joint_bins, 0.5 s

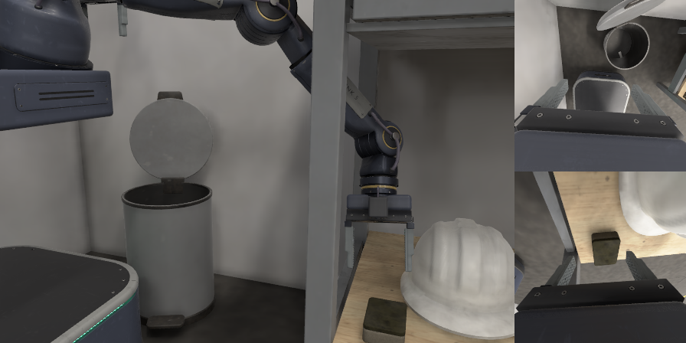R joints 58 85 -23 36 -13 51 -49, 234 -699 95, -39 -9 -92, 6 -100 7, 88. L joints -29 33 -1 94 -19 64 38, 444 40 530, 0 0 -100, 0 -100 0, 110. Torso joints 291. Camera -491 -743 424, 91 35 -23, 35 -93 0

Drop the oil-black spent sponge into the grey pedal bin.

146 149 133 100 129 124 115 204 128 128 128 128 128 128 128 255 128
